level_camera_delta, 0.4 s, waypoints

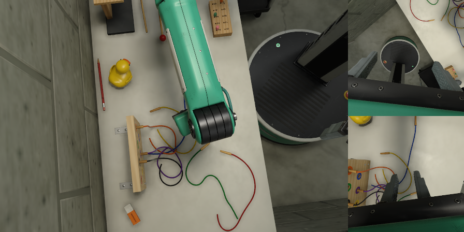R 39 791 151, -14 94 30, 89 -1 45, 31. L 313 540 24, 0 100 0, -79 0 62, 110. Camera 964, -1 99 17, 100 1 0

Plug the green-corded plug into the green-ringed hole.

R521541455511563502492 L500500500500500500500
